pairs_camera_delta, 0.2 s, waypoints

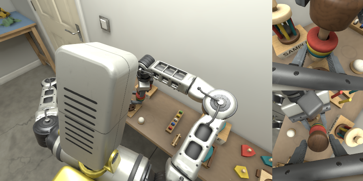R 28 -4 738, -6 48 88, -5 -88 48, 56. L 16 46 831, 81 16 57, 14 89 -44, 48. Base. Camera 736, 3 -64 -77

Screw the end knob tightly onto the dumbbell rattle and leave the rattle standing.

R: position x=+1 y=+0 z=-1 rotation rx=+1.7 ry=-13.0 rz=-24.4 | L: position x=+0 y=-1 z=-1 rotation rx=+0.0 ry=+1.3 rz=+2.5 grip=-18 | base forward=+0 left=+0 turn_left=+0.0
